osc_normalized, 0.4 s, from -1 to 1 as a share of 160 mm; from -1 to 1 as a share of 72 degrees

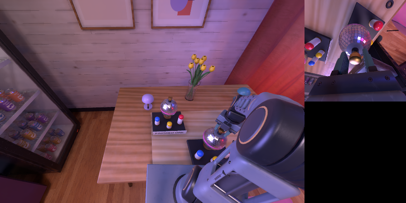R 317 -187 254, -1 0 -100, -75 -66 1, 39. Base. Camera 20 168 776, 68 1 -73, 2 -100 0

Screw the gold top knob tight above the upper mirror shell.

[0.001, 0.001, -0.003, 0.000, 0.001, 0.005, 0.99, 0.000, 0.000, 0.000]
